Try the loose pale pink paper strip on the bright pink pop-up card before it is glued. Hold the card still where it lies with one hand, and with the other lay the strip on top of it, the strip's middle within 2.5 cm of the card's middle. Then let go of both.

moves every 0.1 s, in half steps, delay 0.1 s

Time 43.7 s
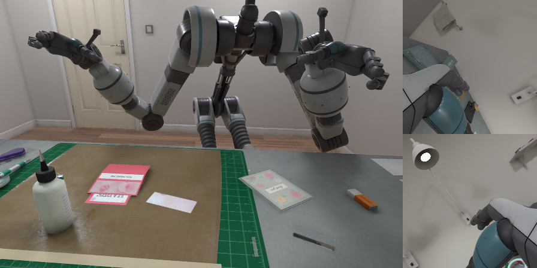C520 R403502426561511422428465439119t521486652i530630654m506630655e433592548 L570508374435517426424484563119t521513652i530370654m506370654e635587477

hold
Rt509505502i500504498m500501500
Rt546532501i502518492m500511498
Rt572569484i504529484m500528494
Rt564600459i506536476m500542485
R500500500t516608442i506530475m501545475 L500500500
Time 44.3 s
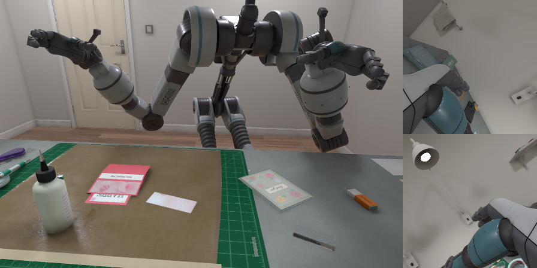C520 R403502426561511422428465439100t581530648i533651644m506650651e433592548 L570508374435517426424484563119t521513652i530370654m506370654e635587477

Rt481580453i504521480m501531478
Rt476540476i501506494m501512490
Rt486511495i501502497m500498501
Rt494496508i502491508m500465522
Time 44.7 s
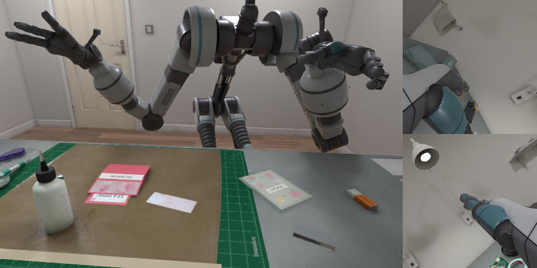C520 R403502426561511422428465439035t579624594i537672626m507686629e433592548 L570508374435517426424484563119t521513652i530370654m506370654e634587477

Rt490486517i503478517m500398517
Rt480479520i503476517m501372467
Rt472480515i502477513m501403433
Rt477487507i501488505
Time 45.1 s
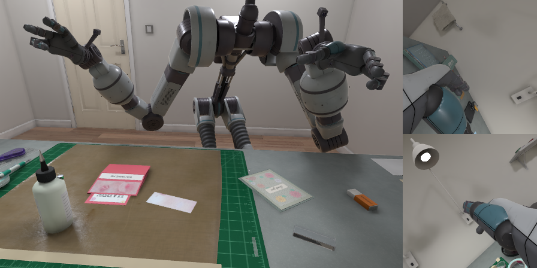C520 R403502426561511422428465439000t562608613i539646646m507565630e433592548 L570508374435517426424484563119t521513652i530370654m506370654e634587477

Rt486493502i500494501
Rt494498499m500500492
Rt499498500m500501494
R503500497501500502500t501496500 L496500498497502497500t500497501i500503501m500504500
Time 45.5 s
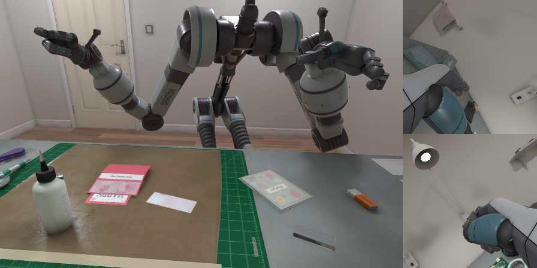C520 R403502426561511422428465439000t543599616i540635650m507549584e433592548 L570508374435517426424484563119t521513652i530370654m506370654e634587477

R506502495502498506500 L489498496495508491500t500493501i500507501m500507500
R511508488505496512500t500498500 L477496491489514483500t500490501i500510501m500510500
R519514482506494516500 L464494485485518476500t500489500i500511500m500511500
R523518478507494518500 L456494482484522474500t500490500i500510500m500511500e538474489
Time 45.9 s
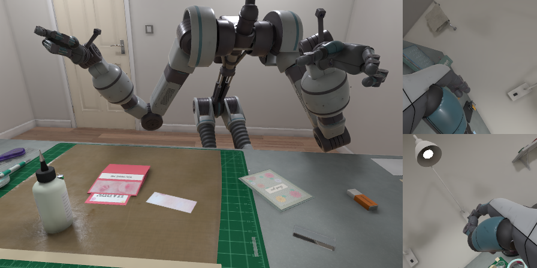C520 R404504425562517423432463437000t544596617i540636649m507550581e430590548 L566507373431519430428494569106t522505653i530380655m506378654e639585477

R525520477508494519500 L452494480484524474500t500492501i500504500m500503500e543468486
R525520477507494521500 L452498480486526473500t500499500i500499500m500501500
R523520478507494521500 L452500483486526473500t500499500i500501500m500502500
R523520478507494518500 L452502483486526473500t500491500i500506500m500504500
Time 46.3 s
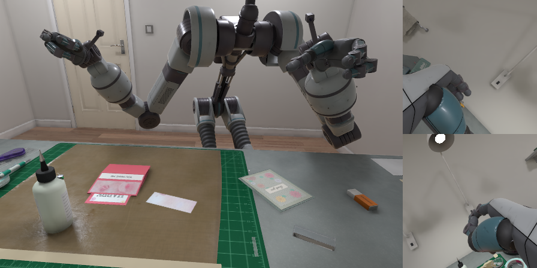C520 R410508420562529427440457432000t544596617i540636649m507550581e427588548 L556507369425526440442516580092t522497654i530385655m506384654e646578473

R523522478507494518500 L451504481486528473500t500480500i500513501m500507500
R522522479508494519500 L452506480488528473500t500501500i500500499m500501500e541444471
R522524479508494519500 L452508480488528473500i500496499e541438468
R522524479507494521500 L454510481488528473500i500494499
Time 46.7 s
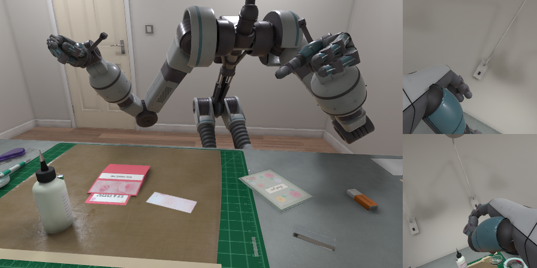C520 R415514416560541432450453427000t544596617i540636649m507550581e423585548 L545508365420536452463533587077t522488654i530392655m506389654e654567466

R522524479505494519500 L454512481490530475500
R522524479507494518500 L452514480491530474500
R522524479508494519500 L452514480491530474500
R520524481508494519500 L454516481491530474500
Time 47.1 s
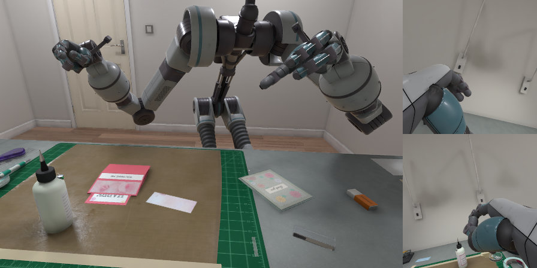C520 R419519411556553436460450423000t544596617i540636649m507550581e418582547 L535512362420549465489545589088t521496654i530388654m506388654e659553458

R520526481507494518500 L454516481491530476500e520412455
R520526481507494518500 L454518481491530476500
R520526481507494521500 L454520481492532475500
R522526482507494521500 L454522481492532475500
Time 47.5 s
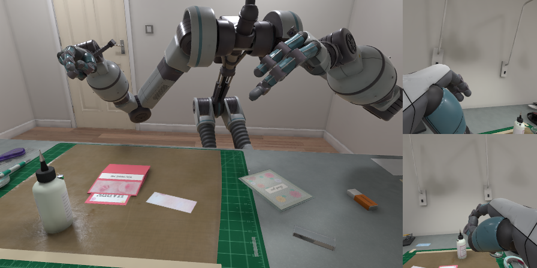C520 R423525408551563442470450419000t544596617i540636649m507550581e414579546 L525516358424561479516550585088t522497654i530388654m506388654e662534449

R522528482505494519500 L455522483491532476500
R522528482507494518500 L455524483491532476500
R519528482508494519500 L456526482492530478500
R519528482508494519500 L456528482494530477500
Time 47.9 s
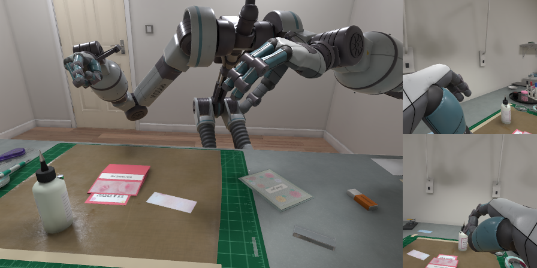C520 R428532404544573447481450415000t544596617i540636649m507550581e409575545 L516521355432573491544550574088t522497654i530388654m506388654e658516439

R519530482507494518500 L458528483491532476500
R520528483505494519500e483488486 L458528483491532476500
R520530483505494519500 L456532484492532478500
R520530483507494518500 L457532486491532479500
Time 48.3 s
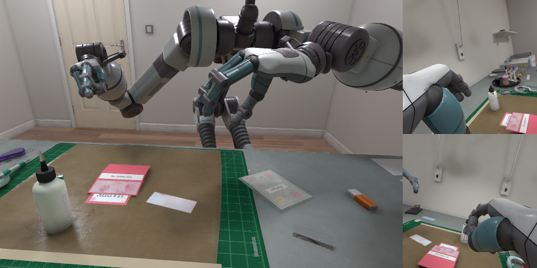C520 R431538401535581453492453412000t544596617i540636649m507550581e405572542 L507528352444583501567545559088t522497654i530388654m506388654e645514431

R517532483508494519500 L460534486491532479500
R519532485507494521500 L461536488491532479500
R519532485505494519500 L461536488491532479500
R517532486507494518500 L463538486491532479500
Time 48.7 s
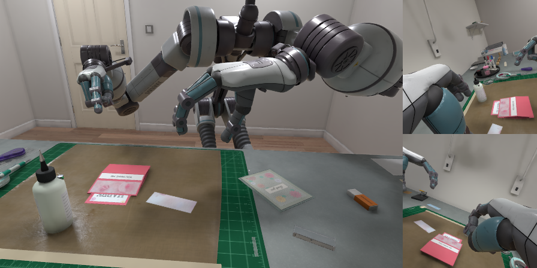C520 R435546397525587459502457410000t544596617i540636649m507550581e400568539 L499536350457590507585537537088t522497654i530388654m506388654e628516424

R517532486507494518500 L463538486489532480500e417482472
R517532486507494518500 L464540488489534480500
R517532486507494521500 L467540491488534479500e415476479
R515534487507494521500 L467542491489532480500e418462479
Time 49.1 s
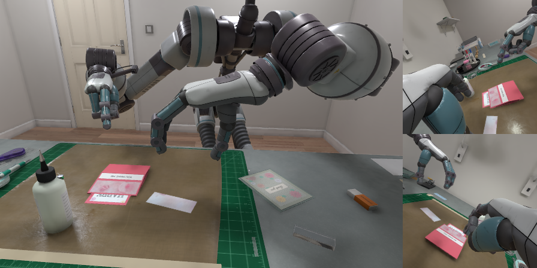C520 R438553395515592464511462408000t544596617i540636649m507550581e395563535 L492545348473596509596526512088t522497654i530388654m506388654e610513419

R515534487507494518500 L470542491489532480500e419446481
R514536489507494518500 L472546492489532480500e412458484
R514536489505494519500 L474544493489532480500e408476493
R512532490507494518500 L476542493489532483500e409488497
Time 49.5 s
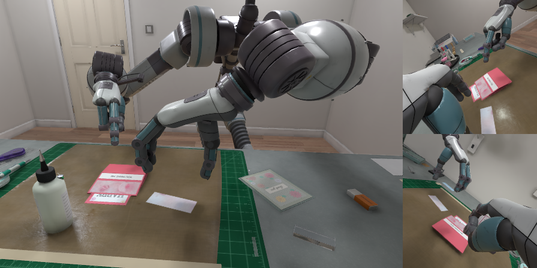C520 R440560392503595469520469407000t544596617i540636649m507550581e391559530 L487554346488599506598513487088t522497654i530388654m506388654e592505416

R509526492506496516500 L482534494490528485500
R506518495505496512500 L487526497493520488500
R506512498504496507500 L493516501495514491500
R504504499501498504500 L497508500496508495500
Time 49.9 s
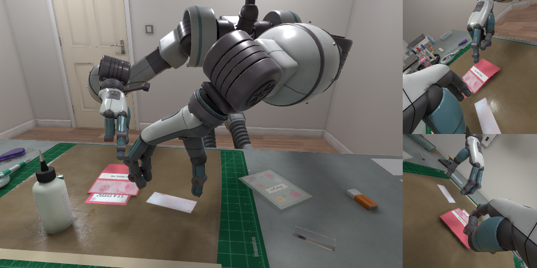C520 R442566391494596473526476407000t544596617i540636649m507550581e388556526 L484561345498600501595503469088t522497654i530388654m506388654e579504417

hold
L500500500
hold
hold
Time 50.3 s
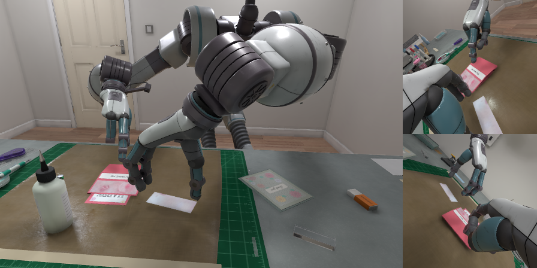C520 R442566391493596473527476407000t544596617i540636649m507550581e388556525 L484562345499600500594501466088t522497654i530388654m506388654e578504417

R499506506 L499504506
R501512514 L501510514
R502524519 L504522520
R503536516 L506534516
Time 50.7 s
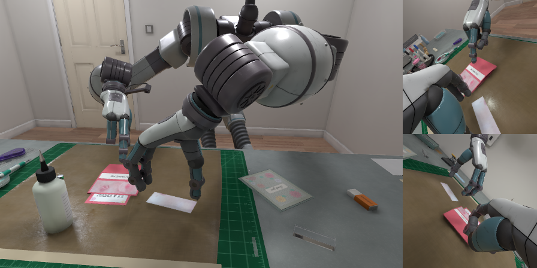C520 R442568393493596473527476407000t544596617i540636649m507550581e389557529 L484563347499600500594501467088t522497654i530388654m506388654e581506417

R500542510 L500540510
R500536503 L498536504500498500500
R500526503 L501526502
R501516502 L503514500
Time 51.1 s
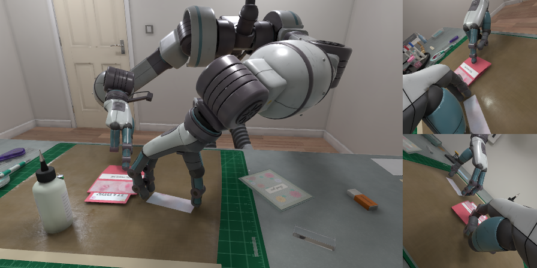C520 R443575394493596473527476407000t544596617i540636649m507550581e392560533 L484571349499600500595501467088t522497654i530388654m506388654e583510417

R500510500 L502510499
R499506498502500499500
Ri501498501
L502510499t500499500
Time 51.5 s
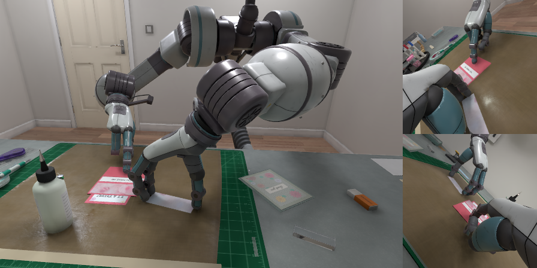C520 R443577395494596473527475407000t544596617i539638649m507550581e393561534 L484571349499600500595501467089t521497653i530388654m506388654e583510417

Ri502497502 Li500501500m500500501
L502508499502500499500t500497500i500505501m500504501
Ri501496502 L502506499t500495500i500506500m500505500
Ri501497501 Li500505500
Ri501496501 Lt500495500i500504500m500505500
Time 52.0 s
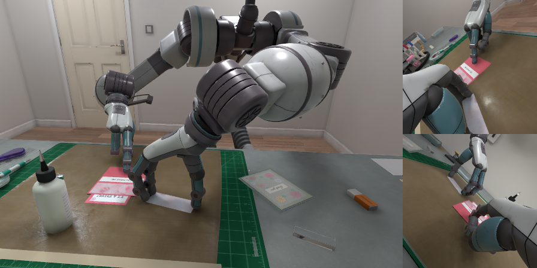C520 R443576395494596472527475407000t544596617i540637650m507550581e393561534 L484571349499600500595501467083t521495653i530393655m506391654e583510417

Ri501498501 Lt500495500m500504500
Ri501497501 Lt500495500
Lt500499500i500501500m500500501
Ri501497501 L500504497t500495500i500504500m500501500e500492500
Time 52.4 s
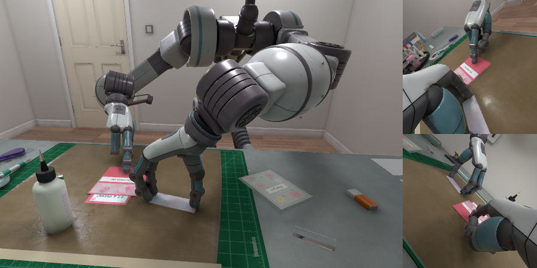C520 R443576395494596472527475407000t544596617i540637650m507550581e393561534 L484571349499600500595501467077t521492653i530394655m506395654e583510417

Ri501497501 Lt501491500i500507500m500502500
Ri501496501 Lt501490500i500507500m500503500
L500504500t500491500i500507500m500505500
Lm500505500
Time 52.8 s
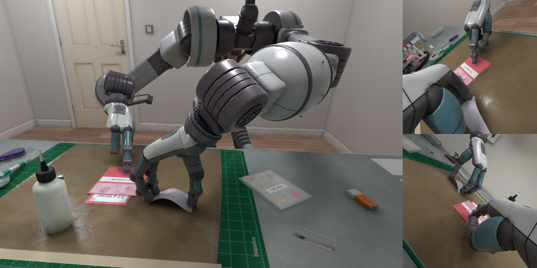C520 R443576395494596472527475407000t544596617i540637649m507550581e393561534 L484570349500600500595500467064t522484653i530400655m506398654e583509417

Lt500498500
Ri501496501 Lt500498500i500503500m500503500
L502502499t500494500i500506500m500504500
L502500499t500492499i500507499m500505499
Ri501495502 L499498498t500492499i500507499m500505499
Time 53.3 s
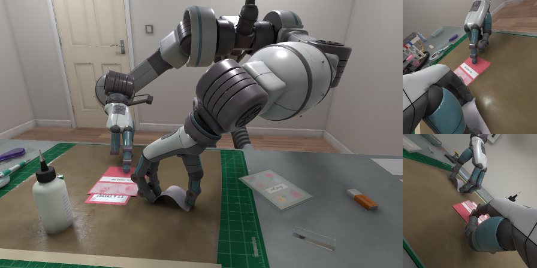C520 R443577395494596472527475407000t544596617i540637649m507550581e393561534 L484570349500600500595500467054t522479653i530405655m506403654e583509417

L499496498t500493499i500506499m500505500
L500494500t500494500i500505500m500504501
L500496500t500495500i500504500m500504500
R500506500 L500496500i500503500m500504500
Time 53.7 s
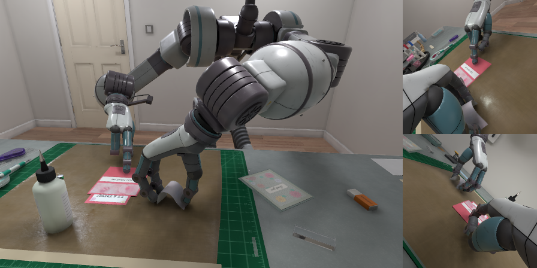C520 R443576395494596472527475407000t544596617i540636649m507550581e393561534 L484569349500600500595500467040t522471652i530413654m506409654e583508417

L500494500t500499500
L500492500t500501500m500503500
Ri500495502 L500492500
L499488498
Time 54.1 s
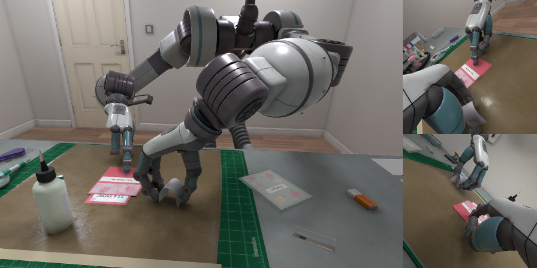C520 R443576395494596472526475407000t544596617i540636649m507550581e393561534 L484568349500600500595500467035t522470652i529415654m506413654e583508417

L497482500t500502501i500500501
L494476502
L491472505
L487474506t500499500m500501501
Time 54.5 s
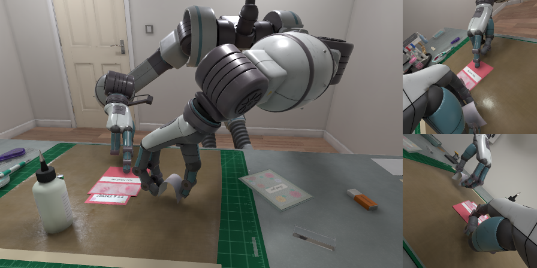C520 R443576395494596472527475407000t544596617i540636649m507550581e393561534 L483564349500600500595500467037t521472653i529415655m506413654e583506417

L482480507i500501500
L488490505
L496496501m500501500
hold
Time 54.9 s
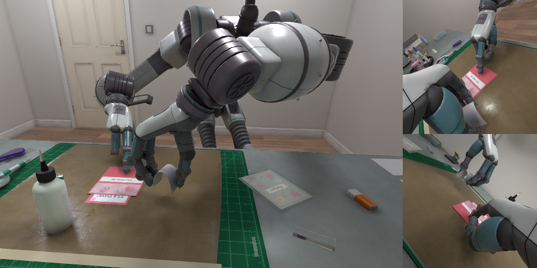C520 R443576395494596472527475407000t544596617i540636649m507550581e393561534 L481560350500600500595500467036t522471653i529415655m506414655e582504417

Ri501494502 Li500501500
hold
Lt500499500m500501500
L494500502
L482496507500496500500
L461492516500492500500e493490501
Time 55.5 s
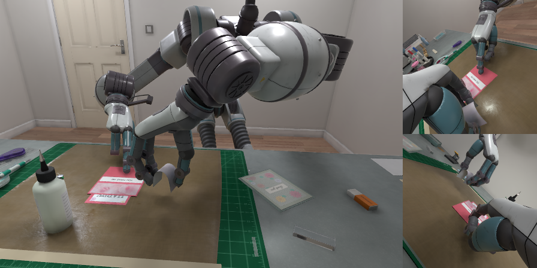C520 R443576394494596472527474407000t544596617i540636650m507550581e393561534 L479560351500600500595500468034t522471653i529416655m506415655e582504417

L436488529500488500500t500499500e484482500
L414486540500486500500m500501500
Ri500495503 L406494544500484500500i500501500
L412508541498484501500
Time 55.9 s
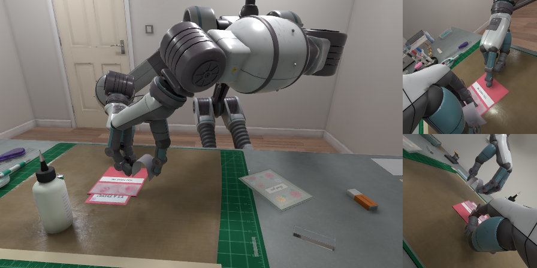C520 R443576395494596472526474407000t544596617i540636650m507550581e393561534 L463557359500600501598500478033t522470653i529416655m506416655e576501417

L427526534498484501500e473504504
Ri501497501 L447538523498484501500t500499500e483508504
Ri501496501 L469544513500486503500e493516501
L485542507501488502500
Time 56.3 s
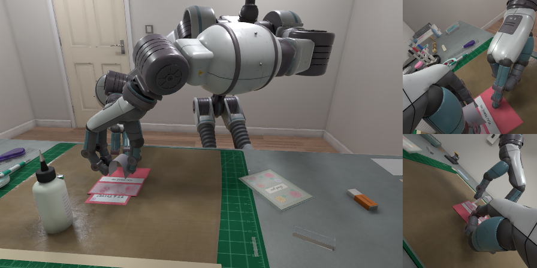C520 R443576395494596472527474407000t544596617i540636650m507550581e393561534 L451564364500600500599500489032t522470653i529417655m506416655e571503418

Ri501497501 L496530501500492500500i500501500m500501500
Ri500496501 L499518498498496501500
hold
Lt500499500
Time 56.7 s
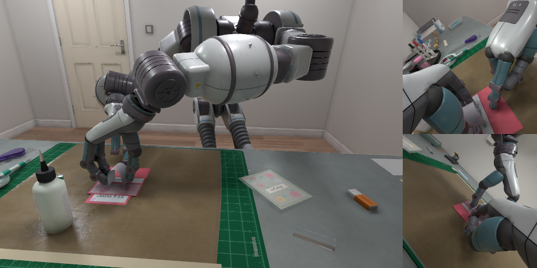C520 R443576395494596472527474407000t544596617i540636650m507550581e393561534 L451568365500600500600500493031t522469653i529418655m506417655e572505418

Ri500495501
hold
Lt499501500i500499500m500499500
Ri501495502 L500504500t499511501i501488501m500488501
L500506500t499524501i501474501m500482501
L500506500t500528500i500470500m500476500
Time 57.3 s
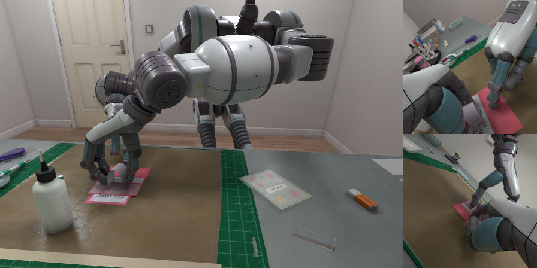C520 R443577395494596472527475407000t544596617i540636649m507550581e393561534 L451569365499600500600501493042t521474654i530411655m506411655e572505418

L500506500m500481499
L500506500m500485499
Li500497499
L499502498
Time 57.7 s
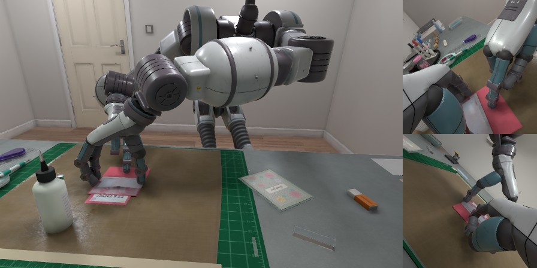C520 R443576395494596472527475407000t544596617i540636649m507550581e393561534 L451570365499600500600501493091t521498654i530386655m506387655e572506418

hold
hold
L500498500
Ri500494502 L502492499498500501500
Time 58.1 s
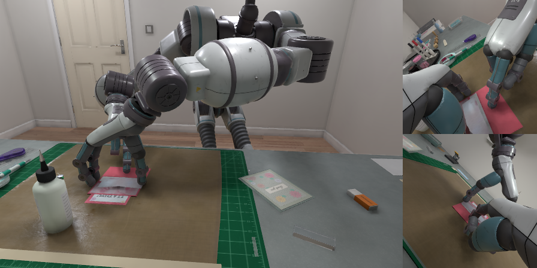C520 R443576395494596472527475407000t544596617i540636649m507550581e393561534 L451570365499600500600501493094t521499654i530385654m506385655e572506418

L504484499495500504500
L508472501491500505500
L518458500488500507500e550472492
L530446499489500509500e563466492
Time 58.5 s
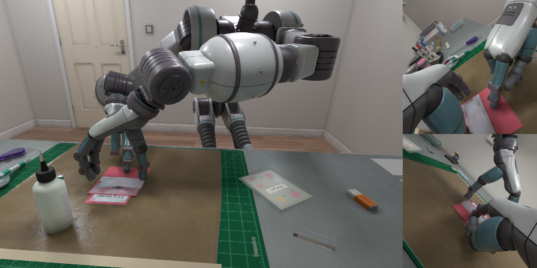C520 R443576394494596472527474407000t544596617i540636649m507550581e393561534 L452564364496600494600504493094t521499654i530385654m506385655e578503417

R500502500 L544442497489500509500
R500492500 L551446496491500508500
R500482500 L557450494489500506500
R498476501 L561456496491500508500e581478504
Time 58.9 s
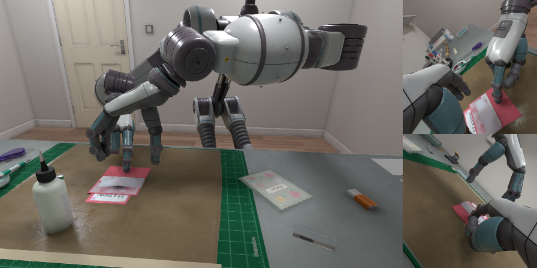C520 R443575395494596473527475407000t544596617i540631651m507550581e392560533 L462552363490598485599509492094t521499654i530385654m506385655e594497416

R496466501i500502500 L561460496489500509500
R493450504i500505499 L559468496491500508500
R487440506i500505498 L547478497494500505500
R475440510 L532486497495500504500
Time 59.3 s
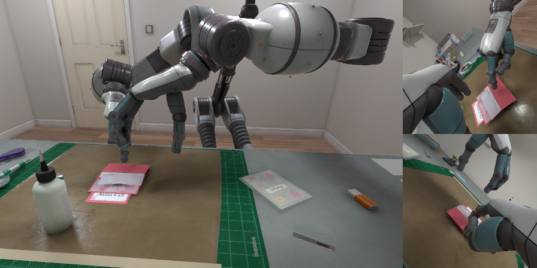C520 R441565395494596473527476407000t544596617i540635650m507550581e389556531 L474545362485596478599514492094t521499654i530385654m506385655e609494417

R469448510 L517492499
R474466509 L507496499
R484482506
hold
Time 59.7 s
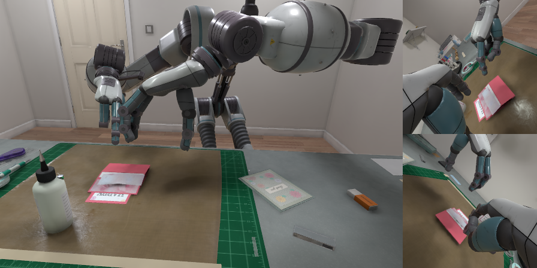C520 R436557397494596473527476407000t544596617i540636649m507550581e388554532 L476544362484596477599515492094t521499654i530385654m506385655e612494418

L500500500
hold
hold
hold
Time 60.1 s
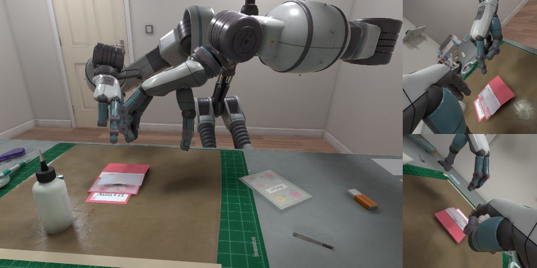C520 R436557397493596474527476407000t544596617i540636649m507550581e388554532 L476544362484596477599515492094t521499654i530385654m506385655e612494418

R500500500
hold
hold
hold
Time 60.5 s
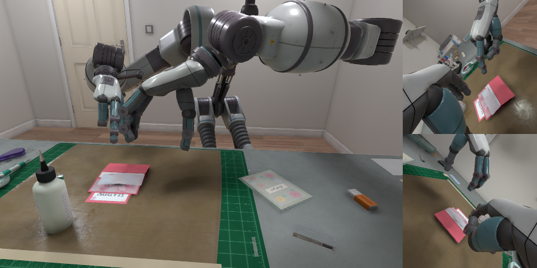C520 R436557397493596474527476407000t544596617i540636649m507550581e388554532 L476544362484596477599514492094t521499654i530385654m506385655e612494418

done
